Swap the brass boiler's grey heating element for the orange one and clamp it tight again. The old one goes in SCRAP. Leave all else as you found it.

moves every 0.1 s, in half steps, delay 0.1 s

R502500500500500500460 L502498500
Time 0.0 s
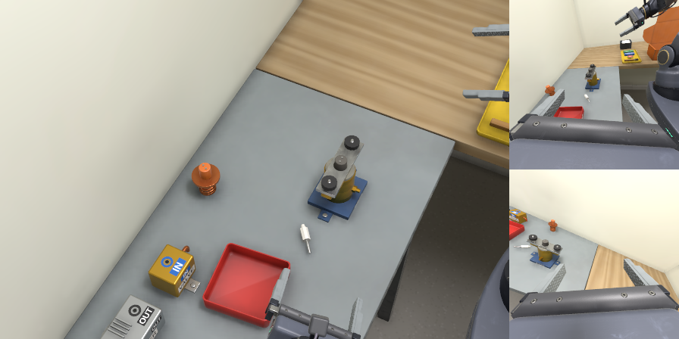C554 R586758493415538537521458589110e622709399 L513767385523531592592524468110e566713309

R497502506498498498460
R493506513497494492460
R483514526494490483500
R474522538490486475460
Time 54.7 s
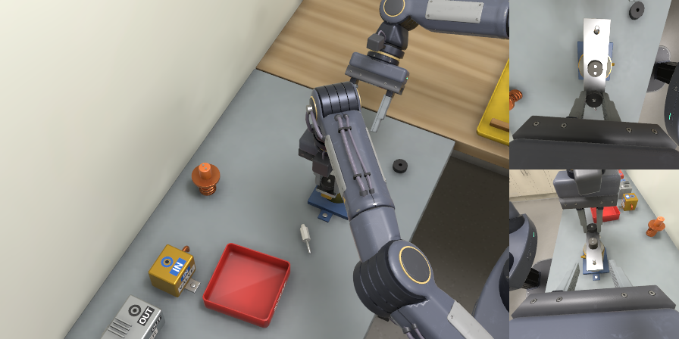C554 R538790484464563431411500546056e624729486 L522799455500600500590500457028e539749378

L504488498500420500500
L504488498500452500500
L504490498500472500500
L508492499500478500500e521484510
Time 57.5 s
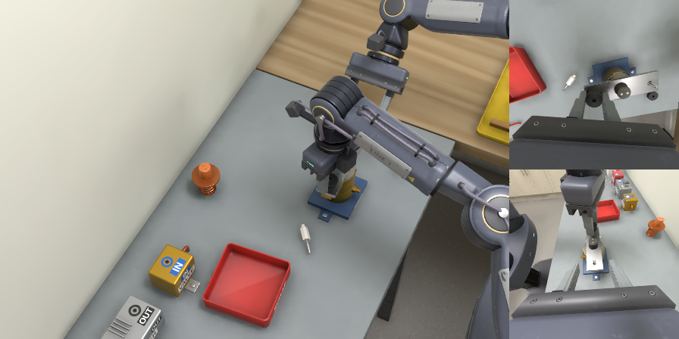C554 R538790484464563431411500546056e624729486 L522798455500600500572500569028e582755407

L507464495502524500500
L511456489502532498500
L516464479500538500500
L523482468500542500500
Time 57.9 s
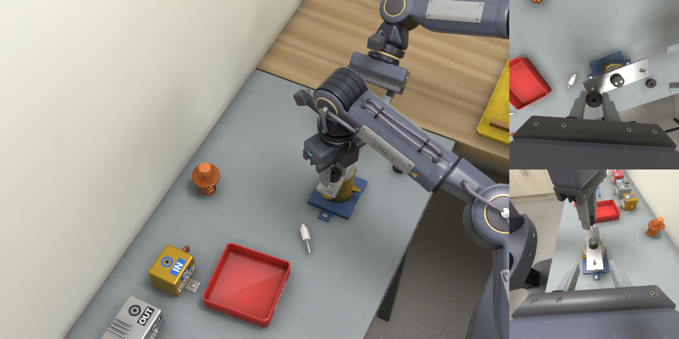C554 R538790484464563431411500546056e624729486 L524790453500600500586500552028e583751405

L532496461500542500500e558488500
L536500459500540500500
L534504457500540500500
L534504457500542500500
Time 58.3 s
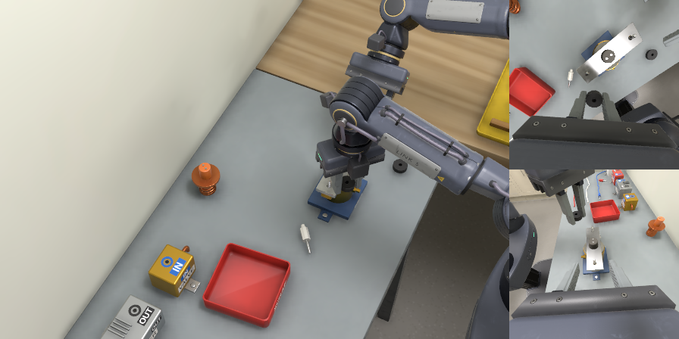C554 R538790484464563431411500546056e624729486 L530790447500600500596500528028e593749405

L536504457500542500500
L538502458498542500500
R497506492 L536506457498540500500e549490489
R492518481 L534510459500538500500e547494489
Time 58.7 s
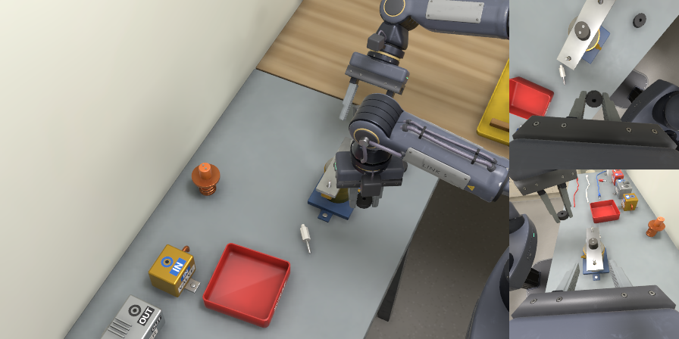C554 R538790483464563431411500546056e624729486 L537792438500600500600500498028e604745402

R487530469 L527526467500532500500
R482542458 L523546472500526500500
R482538460 L516572481500516500500
R485530466 L509594489500510500500e520536518
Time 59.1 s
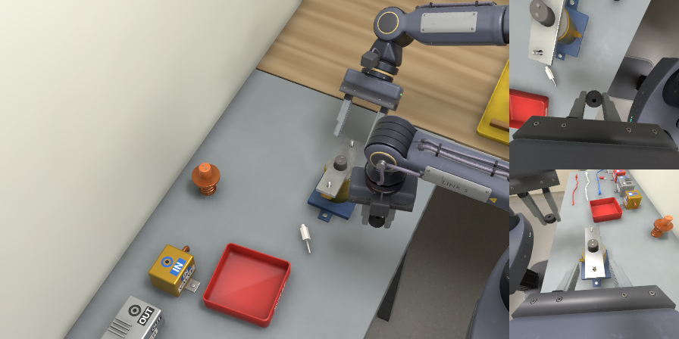C554 R534798477464563431411500546056e622730487 L542799432500600500597500477028e613744400

R492516479 L505606494e514548525
R497506490 L502604498e508548523
L502578498
L500546498
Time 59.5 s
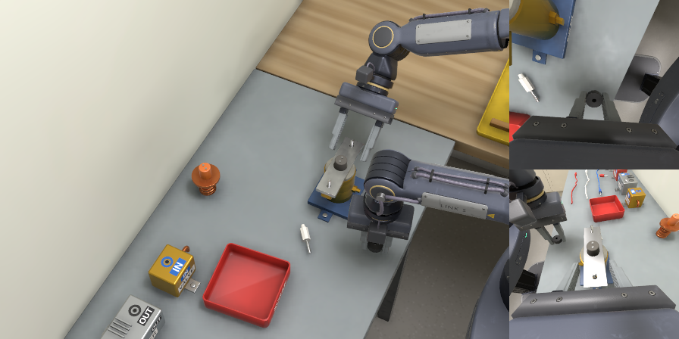C554 R533801474464563431411500546056e620731488 L543820431500600500597499474028e616752404

L500522498
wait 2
R500498498500500500460 L502500498500500500517
R500498498500500500460
R502498498500500500460
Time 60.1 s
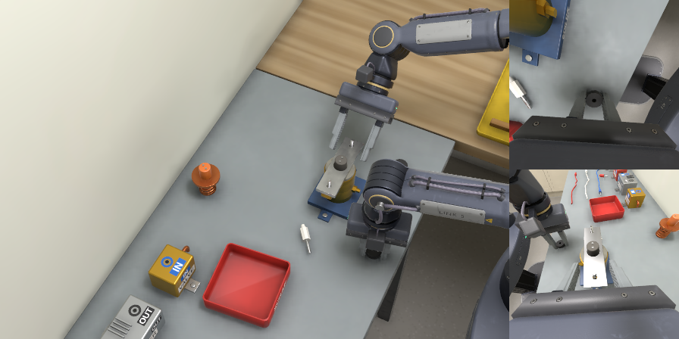C554 R532801474464563431411500546056e620731488 L543824431500600500597500475028e616755405

hold
R502498498500500500460
R500498496500500500460
hold
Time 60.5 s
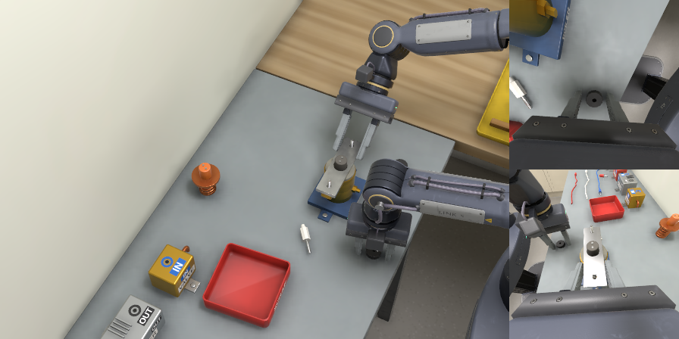C554 R533801474464563431411500546040e620731488 L543824431500600500597500475045e616755405

hold
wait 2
R502488498 L502476496
R502478498 L500450498
R500460496 L496424504508500499500e491466485
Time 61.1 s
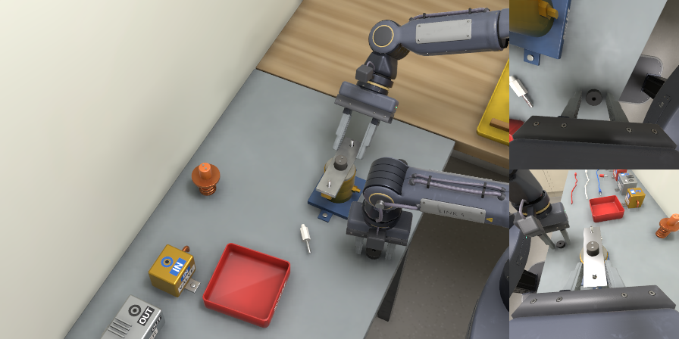C554 R533799474464563431411501546040e621731487 L543820431500600500597500474045e616752404

R502450498500500502500 L489416507515500495500e482458482
R507446511 L481416514525500492500e470448477
R515452528 L474424520533500491500e460444474
R531468555 L470432523539500492500e456446474
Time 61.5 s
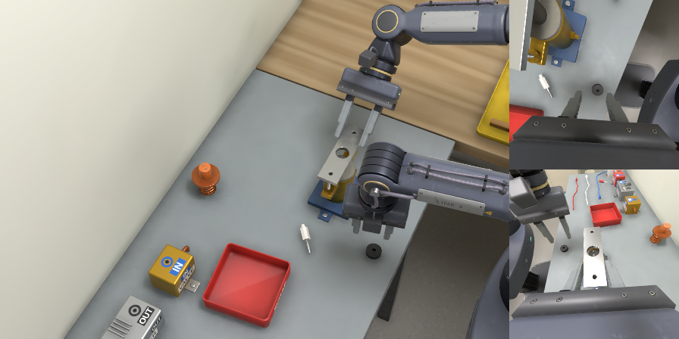C554 R533791476464563431411500546040e622728485 L540805434504599513597500474045e613745401

R544482581 L470432523541500490500e455450471
R553490596 L471438525539500490500
R553494598 L473448528537502490500
R543494579 L477464534537502490500
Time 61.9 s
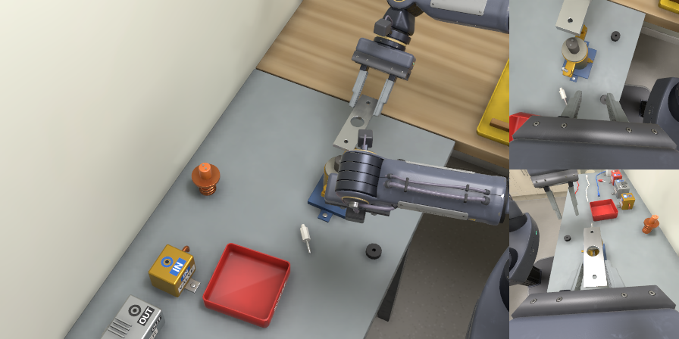C554 R544787495464563431411500546040e625731488 L533791440512590543597500474045e601733394

R529496551 L480478538539500490500
R516496526 L482490542539500490500e462494494
R507498507 L484496543539500490500e462500500
L484502545539500490500e458504502
